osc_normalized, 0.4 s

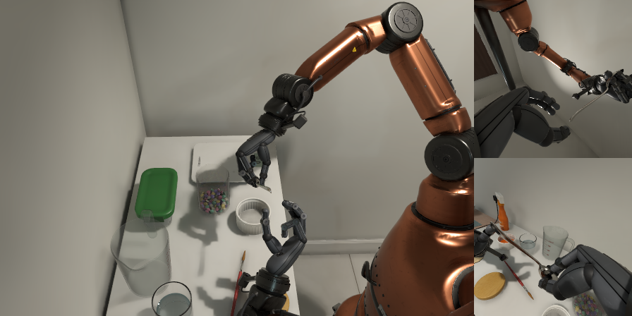R 506 -97 206, -9 59 -80, 99 13 -2, 0, tips 13 26 104, 20 38 104, 6 40 105, -8 36 47. L 472 19 249, 30 -63 71, 94 32 -11, 30, tips 13 -18 104, 20 -60 105, 5 -61 105, -8 -34 55. Camera 561 525 851, -2 -74 -68, -100 3 0

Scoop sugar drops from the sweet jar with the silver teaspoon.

[0.000, 0.000, 0.000, 0.000, 0.000, 0.000, 1.00, 0.000, 0.000, 0.000, 0.000, 0.000, 0.000, 0.000, 0.000, 0.000, 0.000, 0.000, 0.000, 0.029, -0.098, 0.066, 0.023, 0.060, 0.000, 0.25, 0.000, 0.000, 0.000, 0.000, 0.000, 0.000, 0.000, 0.000, 0.000, 0.000, 0.000, 0.000]
